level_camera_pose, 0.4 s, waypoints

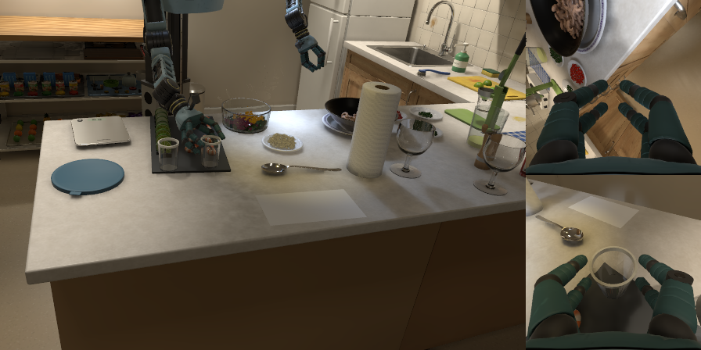R -110 582 1256, 67 49 -55, -63 0 -77, 68, tips 19 -42 131, 19 42 132, -19 41 131, -19 -41 131. L 279 497 1944, 52 81 -27, -70 58 40, 15, tips 19 16 131, 19 -15 131, -19 -16 131, -19 15 131. Base. Camera 1570, 4 47 88, 100 -9 0
R472646564567549445437500423068t500500500i500500500m500500500r500500500 L570624736552581473430558540015t500500500i500500500m500500500r500500500 B500500500

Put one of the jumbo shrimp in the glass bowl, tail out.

R472645565567549445437500423074t500498500i500504500m500504500r500495500 L570624736552581473429558540015
